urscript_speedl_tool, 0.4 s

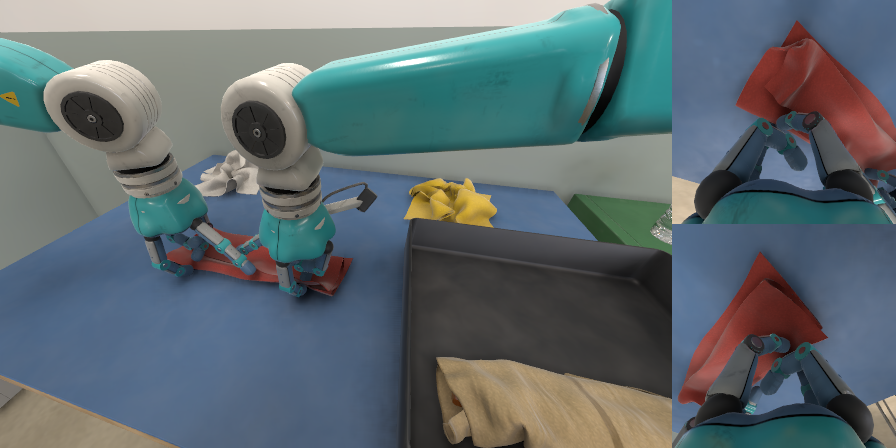R -42 262 239, 2 100 8, -38 8 -92, 0, tips 0 -1 118, -18 0 79, 0 12 125, -101 0 103. L -208 262 283, 3 100 9, 37 -10 92, 6, tips 0 -1 117, -17 0 79, 0 -21 124, -98 0 106. Base. Head 11 35. Camera 277, 0 58 81, 100 0 0

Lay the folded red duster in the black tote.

speedl(in_tool([0.000, 0.000, 0.000, 0.00, 0.00, 0.00]), a=5) # right
rq_move(255) # right
set_thumb([0.000, 0.000, 0.000]) # right
set_index([0.000, 0.000, 0.000]) # right
set_middle([0.000, 0.000, 0.000]) # right
set_ring([0.000, 0.000, 0.000]) # right
speedl(in_tool([0.001, 0.003, -0.027, 0.00, 0.00, 0.00]), a=5) # left
rq_move(243) # left
set_thumb([0.000, 0.000, 0.000]) # left
set_index([0.000, 0.000, 0.000]) # left
set_middle([0.000, 0.000, 0.000]) # left
set_ring([0.000, 0.000, 0.000]) # left
set_base([0.000, 0.000, 0.000])
set_head([0.00, 0.00])
